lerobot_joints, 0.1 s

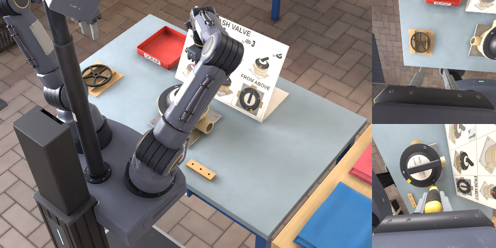R joints -6 37 30 91 -36 72 -31, 457 -46 257, 0 0 -100, 99 -16 0, 29. L joints 0 -4 -17 108 -22 71 -12, 326 375 308, 0 0 -100, -1 -100 0, 46. Torso joints 567. Base. Camera -645 -980 1540, 50 47 -73, 65 -76 -5
{"right_j1.pos": -6.4, "right_j2.pos": 37.2, "right_j3.pos": 29.9, "right_j4.pos": 91.2, "right_j5.pos": -36.3, "right_j6.pos": 71.7, "right_j7.pos": -31.2, "right_grip.pos": 26, "left_j1.pos": 0.5, "left_j2.pos": -4.3, "left_j3.pos": -17.1, "left_j4.pos": 108.2, "left_j5.pos": -21.6, "left_j6.pos": 70.8, "left_j7.pos": -11.6, "left_grip.pos": 42, "t1.pos": 566.5, "forward.pos": 0.0, "left.pos": 0.0, "turn_left.pos": 0.0}

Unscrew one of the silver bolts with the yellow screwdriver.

{"right_j1.pos": -11.0, "right_j2.pos": 35.7, "right_j3.pos": 23.1, "right_j4.pos": 91.4, "right_j5.pos": -32.4, "right_j6.pos": 69.9, "right_j7.pos": -3.5, "right_grip.pos": 0, "left_j1.pos": 0.5, "left_j2.pos": -4.3, "left_j3.pos": -17.1, "left_j4.pos": 108.2, "left_j5.pos": -21.6, "left_j6.pos": 70.8, "left_j7.pos": -11.7, "left_grip.pos": 42, "t1.pos": 566.6, "forward.pos": -0.1, "left.pos": 0.1, "turn_left.pos": 0.0}
